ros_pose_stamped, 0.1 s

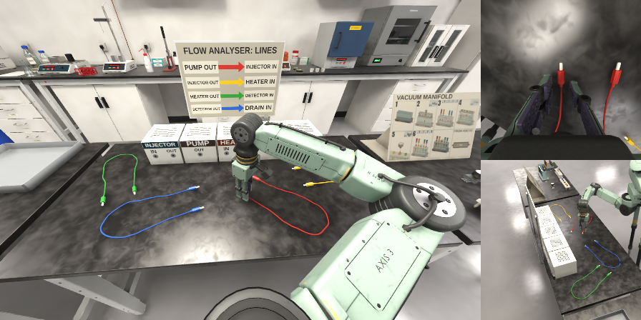R 608 90 826, 0 -1 -100, 94 -35 0, 30. Base. Head 14 39. Camera 240 20 1272, 75 18 -63, 24 -97 0
pose: {position: {x: 0.6080, y: 0.0903, z: 0.8259}, orientation: {x: 0.822, y: 0.570, z: -0.001, w: 0.003}}
gripper: {position: 0.0296}
base: {forward: 0.0000, left: 0.0000, turn_left: 0.000}
head: {pan: 0.240, tilt: 0.681}

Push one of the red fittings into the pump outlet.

pose: {position: {x: 0.6089, y: 0.0906, z: 0.8159}, orientation: {x: 0.822, y: 0.570, z: -0.001, w: 0.003}}
base: {forward: -0.0002, left: 0.0000, turn_left: 0.000}
head: {pan: 0.240, tilt: 0.680}
